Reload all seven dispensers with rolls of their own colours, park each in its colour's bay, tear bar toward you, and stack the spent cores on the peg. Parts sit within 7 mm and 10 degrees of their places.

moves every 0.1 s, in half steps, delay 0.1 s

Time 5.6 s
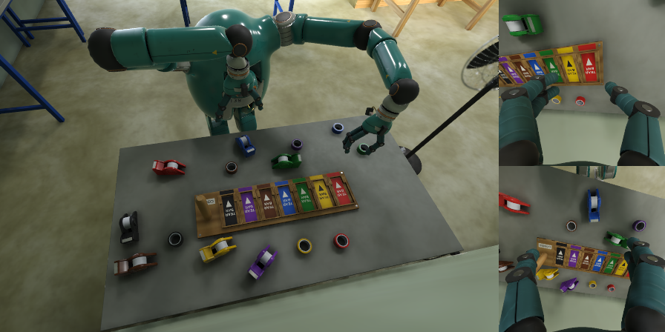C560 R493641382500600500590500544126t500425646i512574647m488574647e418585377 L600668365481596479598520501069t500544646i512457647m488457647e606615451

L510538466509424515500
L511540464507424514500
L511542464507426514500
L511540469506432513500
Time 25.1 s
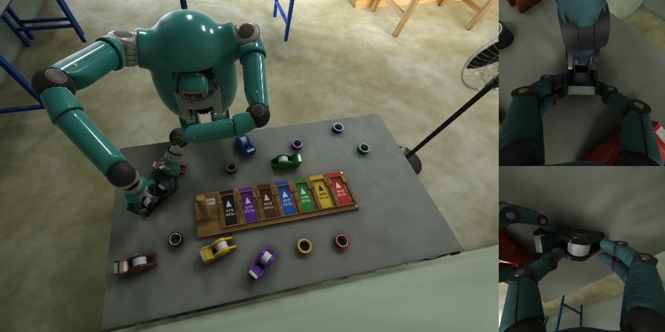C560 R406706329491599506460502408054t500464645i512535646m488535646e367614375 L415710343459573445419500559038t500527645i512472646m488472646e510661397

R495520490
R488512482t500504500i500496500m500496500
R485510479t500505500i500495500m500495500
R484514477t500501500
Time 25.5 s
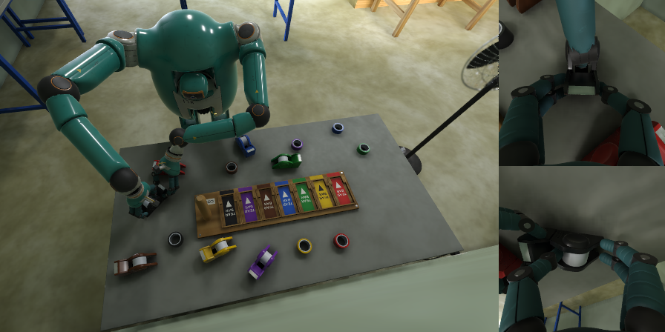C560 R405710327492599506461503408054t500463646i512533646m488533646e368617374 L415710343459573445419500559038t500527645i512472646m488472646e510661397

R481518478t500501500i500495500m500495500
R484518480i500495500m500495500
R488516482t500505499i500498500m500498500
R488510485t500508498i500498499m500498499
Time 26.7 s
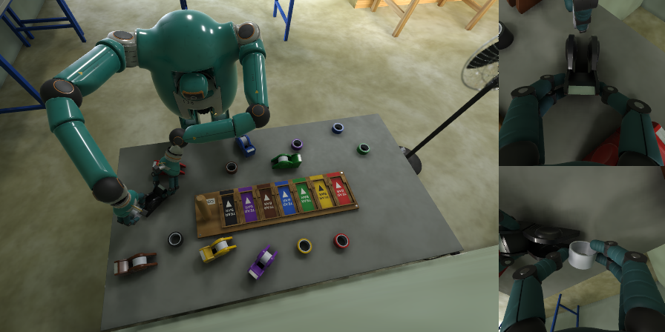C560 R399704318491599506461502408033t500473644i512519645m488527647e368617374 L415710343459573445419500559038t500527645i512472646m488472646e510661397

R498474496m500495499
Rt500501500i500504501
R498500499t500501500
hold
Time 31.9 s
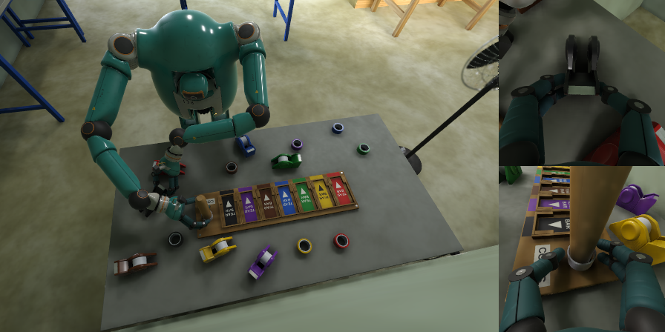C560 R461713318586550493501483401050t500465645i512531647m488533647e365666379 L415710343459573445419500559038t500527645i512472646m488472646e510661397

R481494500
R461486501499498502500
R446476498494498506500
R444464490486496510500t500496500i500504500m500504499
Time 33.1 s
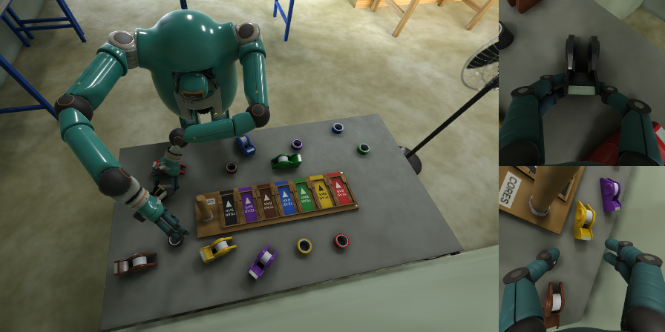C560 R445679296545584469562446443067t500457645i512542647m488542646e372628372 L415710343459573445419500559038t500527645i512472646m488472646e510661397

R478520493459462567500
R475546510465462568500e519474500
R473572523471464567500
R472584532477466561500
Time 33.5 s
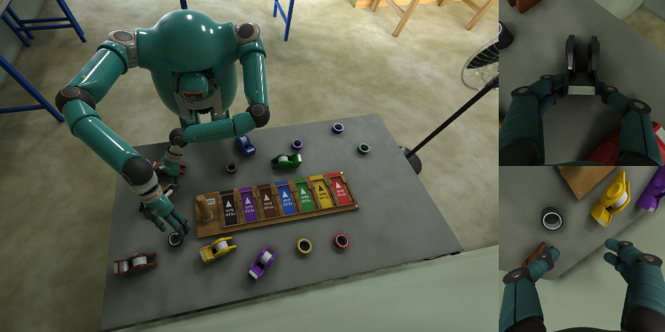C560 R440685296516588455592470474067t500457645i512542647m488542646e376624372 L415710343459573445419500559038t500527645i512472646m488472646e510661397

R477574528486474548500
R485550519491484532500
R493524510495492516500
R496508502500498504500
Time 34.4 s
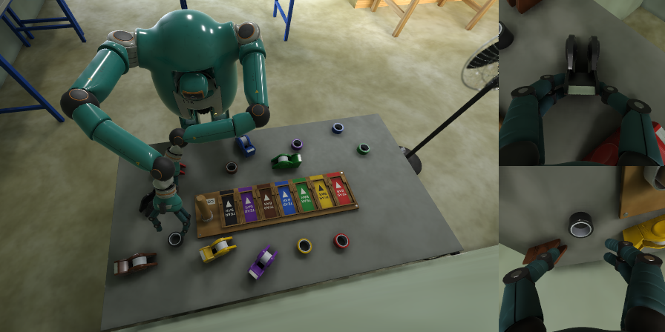C560 R435699301496585447600500493067t500457645i512542647m488542646e378625371 L415710343459573445419500559038t500527645i512472646m488472646e510661397

R499540490
R499556487
R499560487t500504500i500496500m500496500e517534496
R498556489t500512500i500488500m500488500e516530498
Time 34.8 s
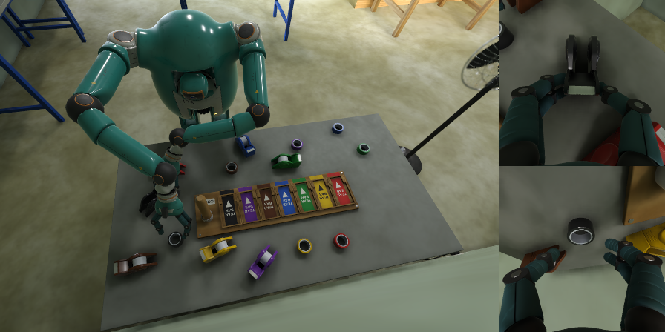C560 R435708299496585447600500493067t500457645i512542647m488542646e381632371 L415710343459573445419500559038t500527645i512472646m488472646e510661397

R500542493t500512500i500488500m500488500
R499522497t500507500i500493500m500493500
R500508500t500506499i500495499m500495499
Rt500515497i500490498m500488498
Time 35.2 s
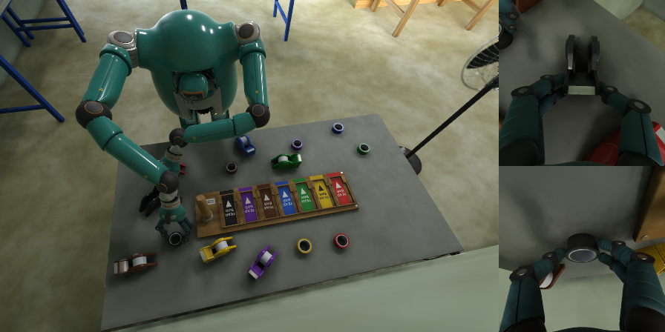C560 R435715298496585447600500493048t500467645i512531647m488532646e383635371 L415710343459573445419500559038t500527645i512472646m488472646e510661397

Rt500524492i500483495m500481495
Rt500524492i500483495m500481495
Rt500524492i500482495m500479495
R498490499t500521493i500483496m500480495
R498470499498502499500t500521494i500484497m500481496
R499452494494510494500t500520494
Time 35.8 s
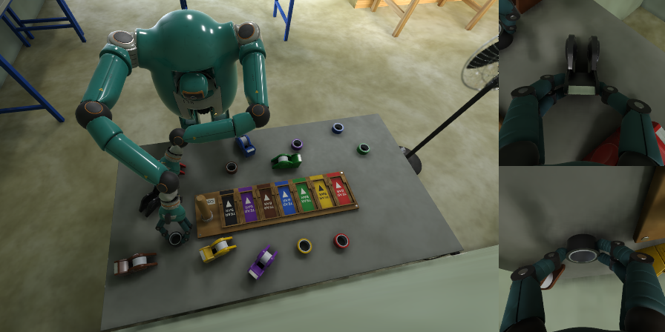C560 R434714298496585447600500493044t500470645i512530646m488532646e382634371 L415710343459573445419500559038t500527645i512472646m488472646e510661397

R495448490488522485500i500485496m500482496
R491448480481536474500t500519494i500485496
R489454474476546460500
R484460470471552453500t500519495i500486497m500483496
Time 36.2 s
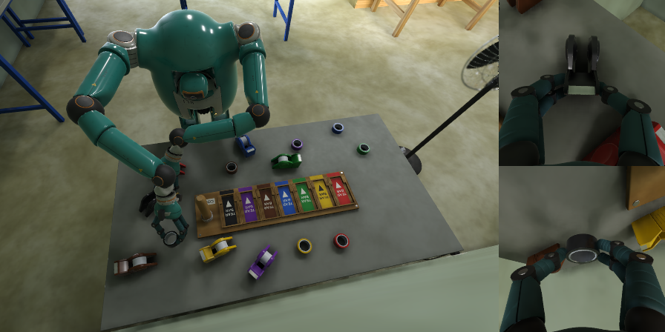C560 R433704296497580440597487478044t500470645i512530646m488532646e378630371 L415710343459573445419500559038t500527645i512472646m488472646e510661397

R485462469470554447500e472506503
R485462469469550444500e475510503
R485462469472548441500
R486464474476546437500
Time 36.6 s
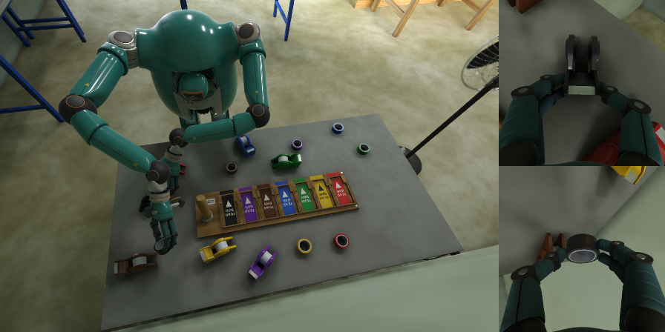C560 R430695289499566425570446452044t500470645i512530646m488532646e372631372 L415710343459573445419500559038t500527645i512472646m488472646e510661397

R486464481484544433500
R486470489495544430500
R485474497508542429500t500518495i500487497e474512507
R487482508521540430500e474502507
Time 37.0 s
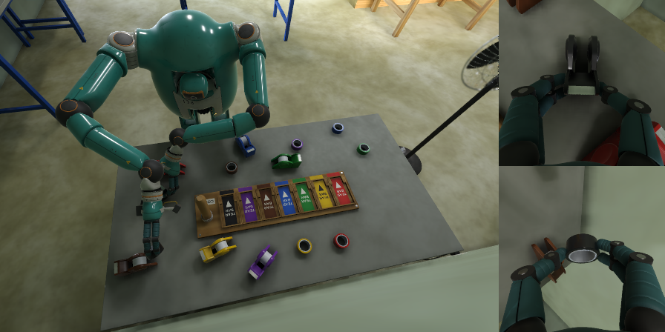C560 R427686284502557418509418443044t500469645i512530646m488532646e364637373 L415710343459573445419500559038t500527645i512472646m488472646e510661397

R491486518532540432500e477500506
R489496528540540438500e478500505
R487498539548538441500
R477504557549530439500
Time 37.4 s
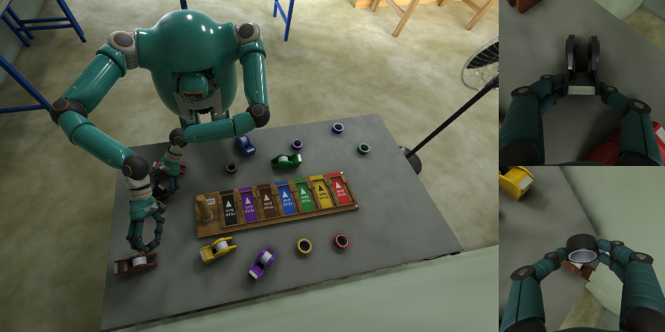C560 R425684290511573433453444432044t500469645i512530646m488531646e359637375 L415710343459573445419500559038t500527645i512472646m488472646e510661397

R462510580544520436500
R447520597529506438500
R440522604508492443500e359520597
R440526604489482450500e366508615
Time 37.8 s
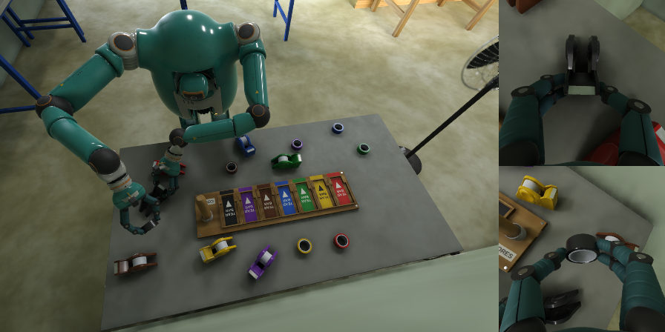C560 R416687308540578451430492429044t500469645i512530646m488531646e333642389 L415710343459573445419500559038t500527645i512472646m488472646e510661397

R442526603476478456500
R451524590475480465500
R463518564479484474500
R480510535486492484500
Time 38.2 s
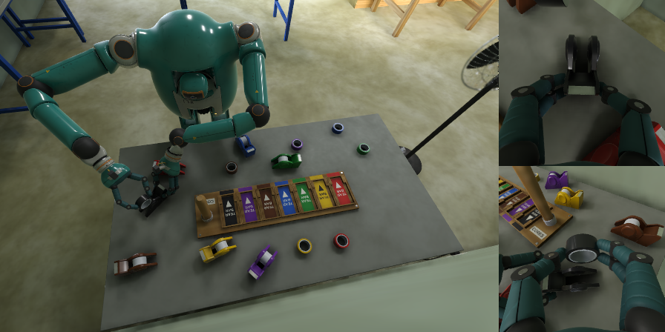C560 R406691327565556450439501421044t500469645i512530646m488531646e317641408 L415710343459573445419500559038t500527645i512472646m488472646e510661397

R491506513494496494500
hold
hold
hold
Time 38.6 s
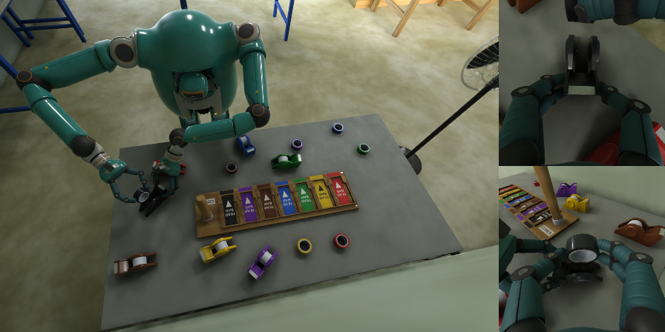C560 R404692332571548449442500418044t500469645i512530646m488531646e313642413 L415710343459573445419500559038t500527645i512472646m488472646e510661397

hold
R504508500510500514500
R506516502520500527500
R504516500524502532500
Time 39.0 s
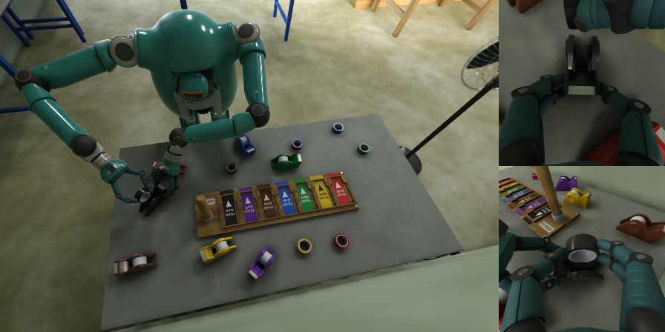C560 R404693332568556452442500418044t500469645i512530646m488531646e314641412 L415710343459573445419500559038t500527645i512472646m488472646e510661397

R503520502523502531500
R502520501513502520500
R501522498
R506516494
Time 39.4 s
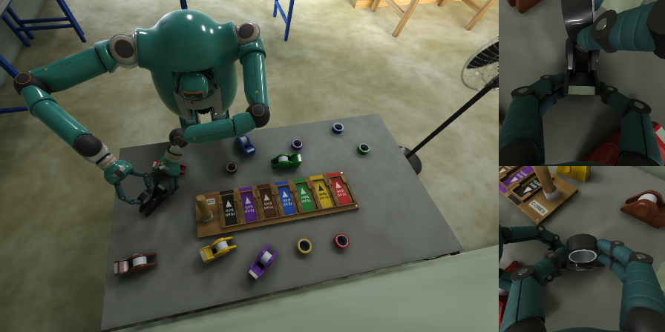C560 R405698333555573459441499419044t500469645i512530646m488531646e318639405 L415710343459573445419500559038t500527645i512472646m488472646e510661397

R512510493
R508508495496500495500
R498512499492500490500
R492516505488500482500
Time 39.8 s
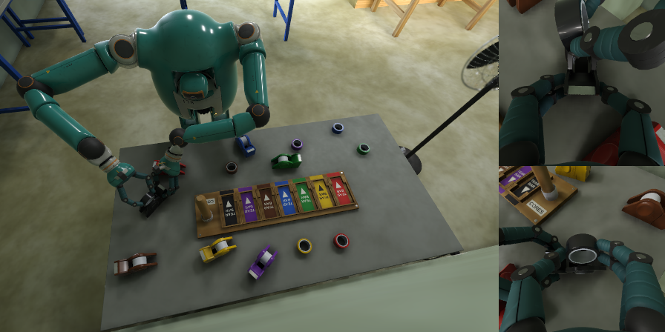C560 R406700332558569457441499419044t500469645i512529646m488531646e318642405 L415710343459573445419500559038t500527645i512472646m488472646e510661397

R490516505484500477500
R490516505483498475500
R490518505485498476500t500513497i500491498m500488498
R491522503490502486500t500505499i500497499m500496499
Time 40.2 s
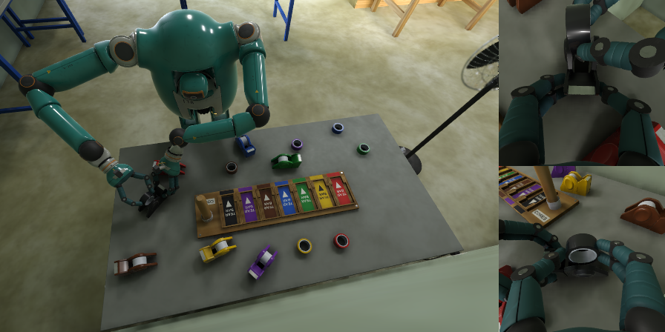C560 R404702333568555451442500418044t500469645i512529646m488531646e315644410 L415710343459573445419500559038t500527645i512472646m488472646e510661397

R494522501t500499500i500501500m500501500
R500516500500500500500t500498500i500502500m500502500
Rt500497500i500503500m500503500
R500500500t500497500i500503500
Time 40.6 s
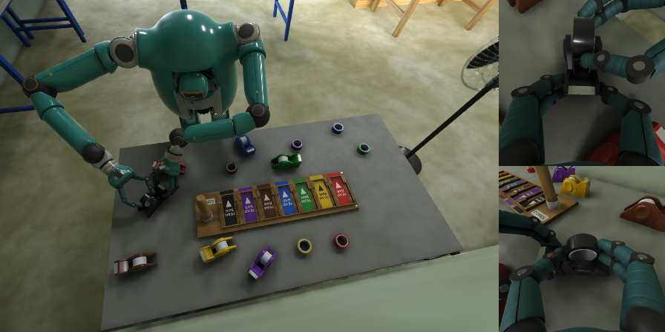C560 R404706333570550449441500419048t500467645i512531646m488534646e314647412 L415710343459573445419500559038t500527645i512472646m488472646e510661397

Rm500502500
Rm500501500
hold
hold
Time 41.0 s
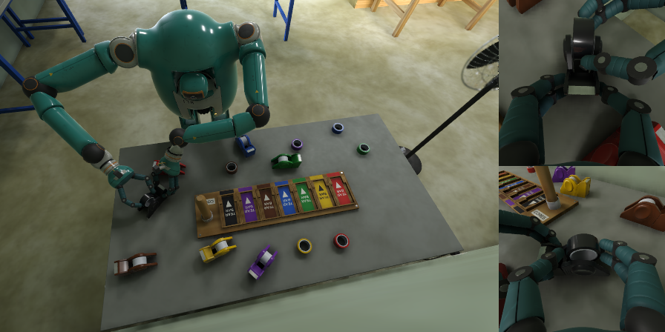C560 R404706333570551449441500419053t500465645i512534646m488535646e314647412 L415710343459573445419500559038t500527645i512472646m488472646e510661397

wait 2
R503488495
R505474492t500504500i500496500m500496500
R501468491t500505500i500495500m500489500
R497470493
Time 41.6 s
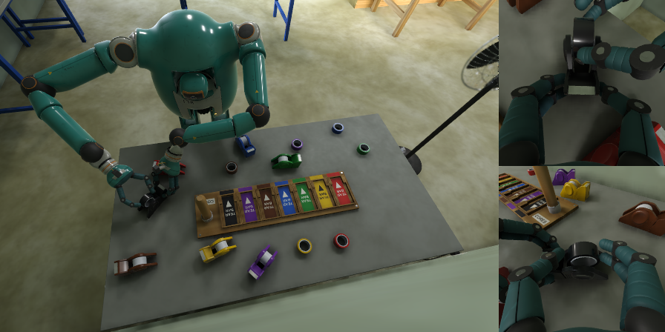C560 R404701332570551449441500419047t500467645i512531646m488532647e314645411 L415710343459573445419500559038t500527645i512472646m488472646e510661397

Rt500505500i500495500m500495500
R498498499t500505500i500495500m500497500
R500510500t500505500
R501516498t500504499i500497499m500495499
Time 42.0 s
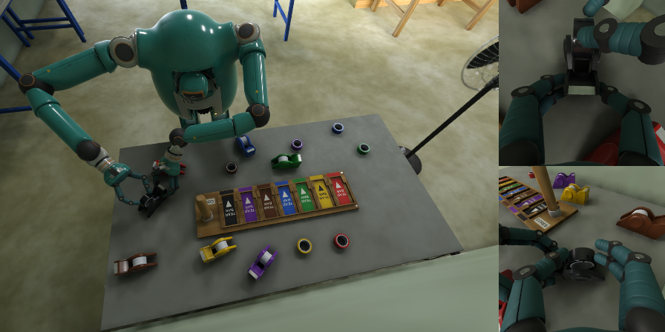C560 R404699332570551449441500419036t500473645i512526646m488526647e314645412 L415710343459573445419500559038t500527645i512472646m488472646e510661397

R498518499t500501500i500499500m500499500
R500520500t500504499i500497499m500496499
R500518500t500507498i500495499m500494499
R500518500t500508498i500494499m500493499
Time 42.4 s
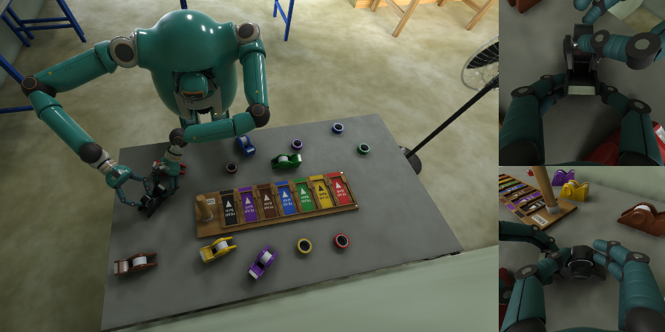C560 R404703331570550449441500419031t500476645i512523646m488525646e315647411 L415710343459573445419500559038t500527645i512472646m488472646e510661397

R500518500t500504499i500497500m500495499
R501514498t500496501i500503501m500502500
R499508497t500492502i500506501m500506501
Rt500492502i500506501m500506501
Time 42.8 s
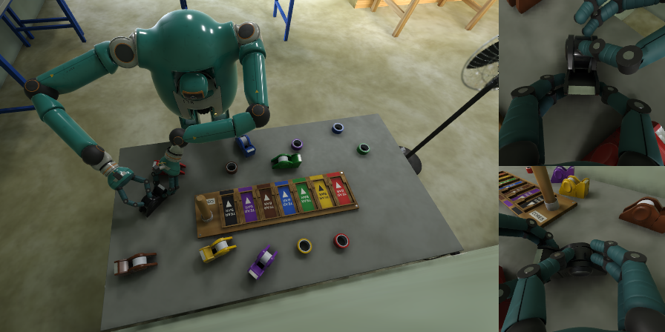C560 R404706331570551449441500419029t500477644i512523646m488523646e315649411 L415710343459573445419500559038t500527645i512472646m488472646e510661397

Rt500493502m500504501
R500500500t500497500
R499498502t500499500
R495482504t500501500
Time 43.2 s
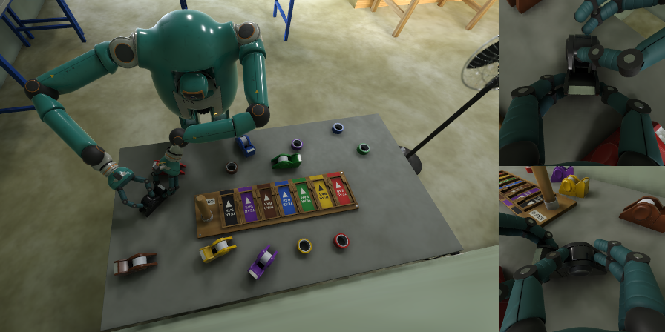C560 R404706332570551449441500419038t500472645i512526646m488527647e315649411 L415710343459573445419500559038t500527645i512472646m488472646e510661397

R488462507
R481442511
R479432517 L502504501
R483436515 L505486503500498500500
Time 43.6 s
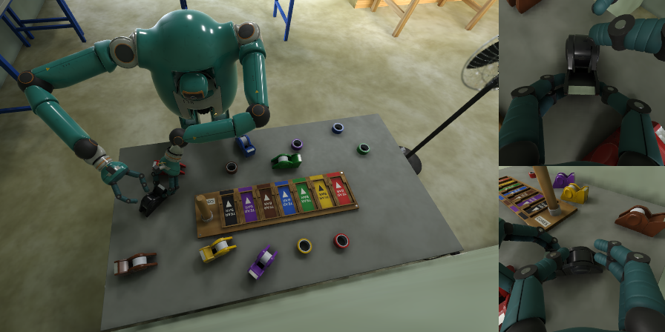C560 R401696334570551449441500419037t500472646i512526646m488527647e313643414 L415710343459573445419500559038t500527645i512472646m488472646e510661397

R486450510 L513468506500496500500e513480494
R492472505 L540464516500488504500e539484499
L571476530500480507500e567510515
R502500501 L594492542501472510500e583560542
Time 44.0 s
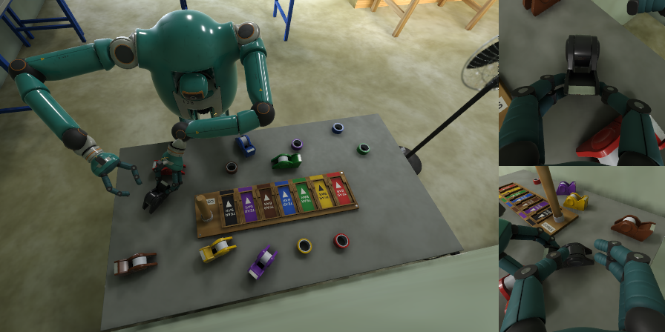C560 R398688335570551449441500419037t500472646i512526646m488527647e310635418 L424704347462572442414497552038t500527645i512472646m488472646e518660398

L609498549499468513500e583602571
L615502553497466515500e578624596
L616500549497468515500e563622612
L618492538496470517500e560598617
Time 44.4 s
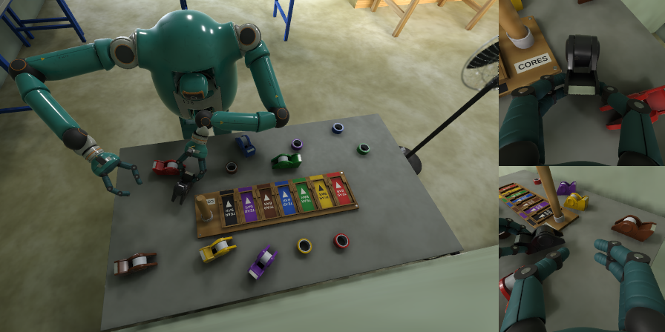C560 R398687336570551449441500419037t500472646i512526646m488527647e310635419 L448703358470567433405488530038t500527645i512472646m488472646e535683417

L618480527495472518500e560568610
L617460504495480518500e562530588
L607444481495486518500e564492556
L588440457501486510500e547464509
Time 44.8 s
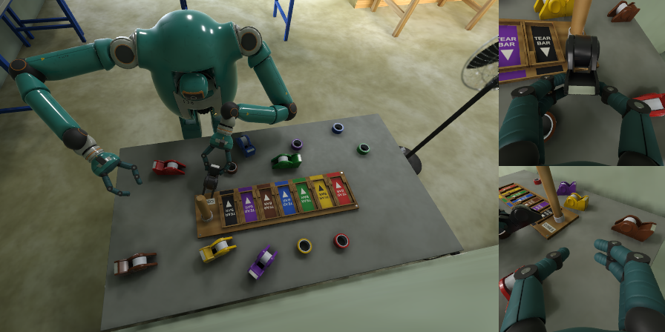C560 R398687336570550449441500419037t500472646i512526646m488527647e310635418 L474694359472561426404475515038t500527645i512472646m488472646e549690436

L564452439506482499500e513456465
L528476423513472480500e463456417
L497506420518464464500e420458388
L480532435516468465500e414472408
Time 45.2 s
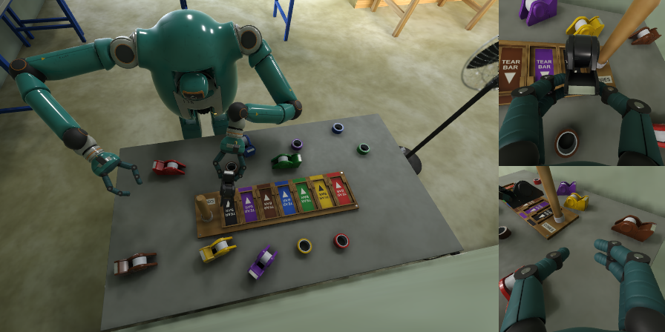C560 R398687336570551449441500419037t500472646i512526646m488527647e310635419 L482689346489568427402482498038t500527645i512472646m488472646e548683428

L483554456511478472500
L493560478505488484500
L497550493
L499532502
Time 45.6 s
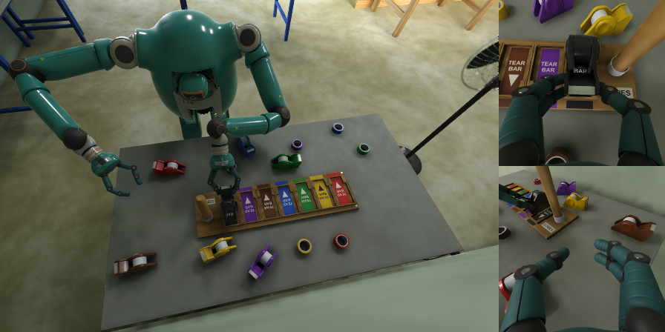C560 R398687336570551449441500419037t500472646i512526646m488527647e310635418 L480701338511573432401499483038t500527645i512472646m488472646e534682415

L499512502
hold
hold
hold
L502498497
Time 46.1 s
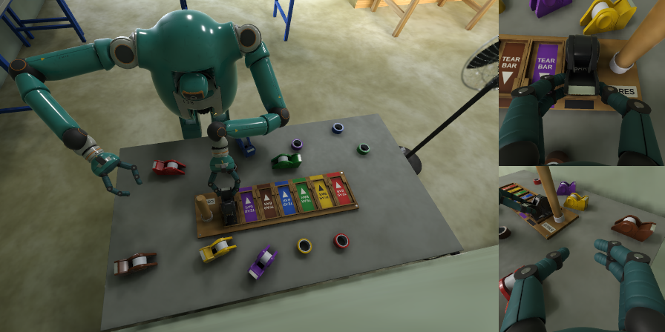C560 R398687336570551449441500419037t500472646i512526646m488527647e310635418 L480702338511573432401499483038t500527645i512472646m488472646e534682416

L505498492
L504504493
L501510498
L500516500
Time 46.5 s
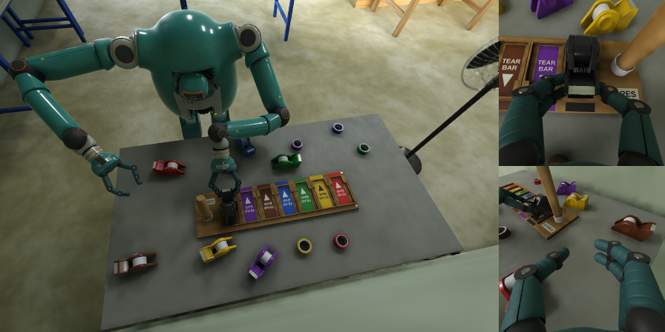C560 R398688336570551449441500419037t500472646i512526646m488527647e310635418 L481703337511573432401499483038t500527645i512472646m488472646e534683416

L500518500t500483495i500516496m500515496e502502504
L500520500t500494499i500505499m500505499
L502518501t500501500i500499500m500499500
L499512502t500502500i500498500m500498500
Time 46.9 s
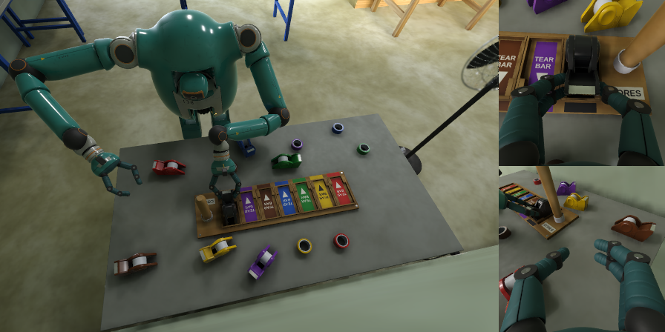C560 R398687336570551449441500419037t500472646i512526646m488527647e310635419 L481707337511573432401499483040t500529645i512471646m488472646e534683417

Li500498500m500498500
hold
Lm500499500
L501498503
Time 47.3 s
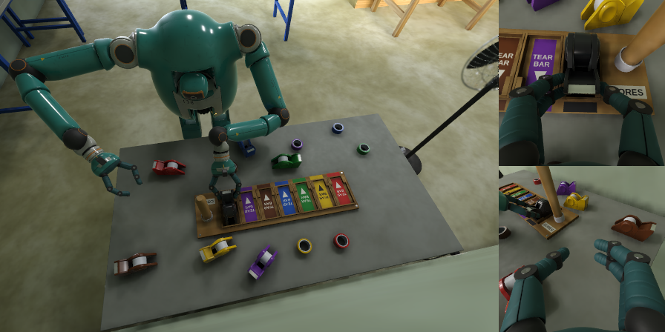C560 R398688336570551449441500419037t500472646i512526646m488527647e310636418 L481708337511573432401499483044t500530645i512469646m488469646e534684418

L499484513
L497470527
L494458539497504501500
L491456544496512502500t500504500i500496500m500497500e524492506
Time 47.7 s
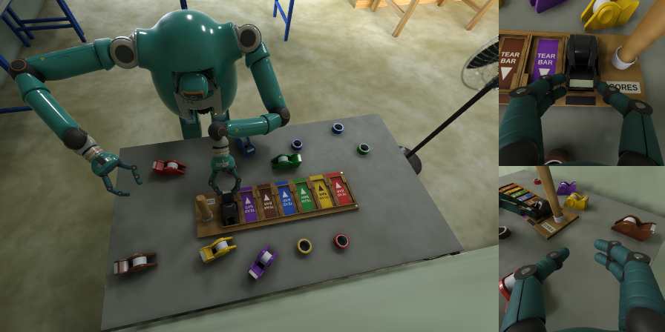C560 R398687335570551449441500419037t500472646i512526646m488527647e310635418 L480703341510573432401499484044t500530645i512469646m488469646e535684418

L489464538491528503500t500509500i500492500m500492500e544492521
L491476532483542504500t500509500e561496542
L490482534476550504500e573498560
L487482535469552504500e575496568
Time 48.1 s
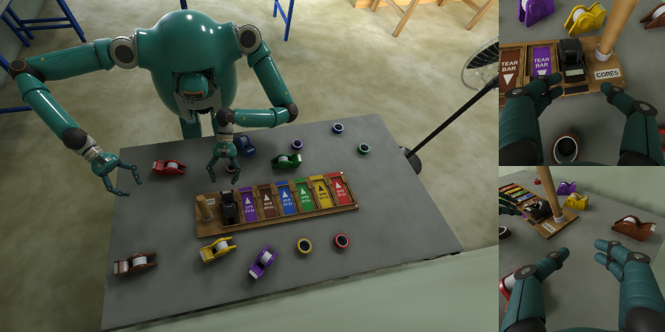C560 R398687336570551449441500419037t500472646i512526646m488527647e310635419 L477695350488563424401497513059t500539645i512462646m488462646e548682426

L484482535463552502500
L484482535460550500500
L480486535458548499500
L475490534458546499500
